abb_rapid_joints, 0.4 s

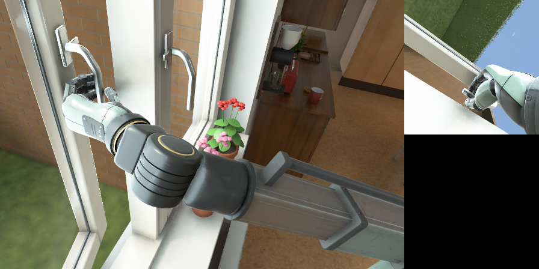R joints -68 111 156 156 -74 -54 -27, 524 653 1433, 94 -34 1, 34 94 0, 10, tips 15 33 124, 21 59 125, 4 59 125, -13 58 122. Torso joints 679. Camera 78 705 1692, 67 -41 -62, -45 -89 10
MoveAbsJ [-68.2,111.3,156.5,156.5,-73.9,-54.2,-26.7], vmax, fine, tool0;
g_MoveTo 10.1;
Set_thumb [15.2,33.5,124.0];
Set_index [21.0,58.5,125.0];
Set_middle [4.1,58.7,125.0];
Set_ring [-12.5,57.8,122.1];
Set_torso [679.3];

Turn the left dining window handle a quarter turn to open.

g_MoveTo 11.5;
Set_thumb [14.8,30.3,124.4];
Set_index [21.0,61.7,125.0];
Set_middle [4.1,50.5,125.6];
Set_ring [-12.5,56.8,122.1];
